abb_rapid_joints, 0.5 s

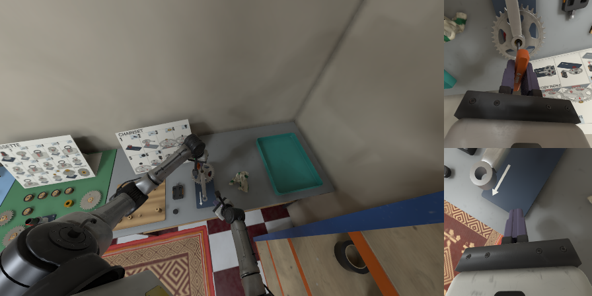R joints 12 -8 -48 60 43 -42 121, 357 178 67, 8 70 -71, 99 -11 0, 0. L joints 11 30 -11 97 32 -101 38, 454 357 219, 1 0 -100, -42 91 -1, 15. Torso joints 633. Base. Head 35 57. Camera 217 40 949, 44 31 -84, 58 -81 0
T_ROB_R: MoveAbsJ [11.8,-7.6,-47.8,59.5,42.5,-41.8,121.0], vmax, fine, tool0;
T_ROB_R: g_MoveTo 0.0;
T_ROB_L: MoveAbsJ [11.2,30.0,-11.3,96.7,32.2,-100.7,38.2], vmax, fine, tool0;
T_ROB_L: g_MoveTo 15.1;
Set_torso [632.7];
Set_base [0.0,0.0,0.0];
Set_head [35.5,57.3];

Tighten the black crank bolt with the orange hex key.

T_ROB_R: MoveAbsJ [11.8,-7.6,-47.8,59.5,42.5,-41.7,121.0], vmax, fine, tool0;
T_ROB_L: MoveAbsJ [10.0,16.0,3.8,96.7,15.9,-107.2,86.0], vmax, fine, tool0;
T_ROB_L: g_MoveTo 0.0;
Set_base [-0.1,0.0,0.0];
Set_head [35.6,57.3];
